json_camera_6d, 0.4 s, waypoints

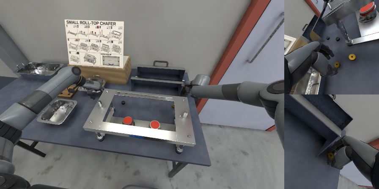R 322 -12 831, -1 70 72, 13 -71 69, 18, tips 17 31 122, 25 67 124, 6 64 123, -13 41 59. L -291 14 742, -1 70 72, -92 26 -27, 42, tips 17 -18 123, 26 -76 125, 6 -76 124, -13 -40 67. Base. Camera 602, 0 -70 -71
{"right": {"position": [0.322, -0.012, 0.831], "rotation": [-0.991, -0.104, 0.081, 0.131, -0.710, 0.691], "gripper": 0.018, "thumb": [0.017, 0.031, 0.122], "index": [0.025, 0.067, 0.124], "middle": [0.006, 0.064, 0.123], "ring": [-0.013, 0.041, 0.059]}, "left": {"position": [-0.291, 0.014, 0.742], "rotation": [0.381, 0.668, -0.640, -0.925, 0.264, -0.275], "gripper": 0.042, "thumb": [0.017, -0.018, 0.123], "index": [0.026, -0.076, 0.125], "middle": [0.006, -0.076, 0.124], "ring": [-0.013, -0.040, 0.067]}, "base": [0.000, 0.000, 0.000]}

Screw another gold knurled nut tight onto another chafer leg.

{"right": {"position": [0.322, -0.032, 0.811], "rotation": [-0.991, -0.103, 0.081, 0.131, -0.711, 0.691], "gripper": 0.003, "thumb": [0.018, 0.038, 0.121], "index": [0.025, 0.060, 0.123], "middle": [0.006, 0.062, 0.123], "ring": [-0.013, 0.042, 0.057]}, "left": {"position": [-0.291, 0.004, 0.732], "rotation": [0.381, 0.668, -0.640, -0.925, 0.264, -0.275], "gripper": 0.042, "thumb": [0.016, -0.018, 0.123], "index": [0.026, -0.076, 0.125], "middle": [0.006, -0.076, 0.124], "ring": [-0.013, -0.040, 0.067]}, "base": [0.000, 0.000, 0.000]}
